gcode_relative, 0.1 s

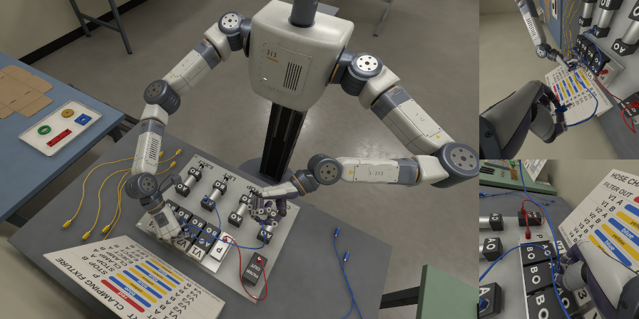R 650 -61 63, -25 26 -93, 64 77 4, 1, tips 15 35 124, 16 57 125, 7 45 63, -10 43 56, -22 42 51. L 575 161 256, 83 12 -55, -14 99 0, 4, tips 18 -32 106, 18 -57 108, 7 -46 63, -10 -44 56, -22 -42 51. Base. Camera 814 211 897, -51 -26 -82, -50 87 3

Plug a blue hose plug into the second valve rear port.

T1 G91 G1 X0.1 Y0.2 Z0.3 A0.0 B0.0 C0.0 S0.0
T2 G91 G1 X0.0 Y0.0 Z0.0 A0.0 B0.0 C0.0 S0.0
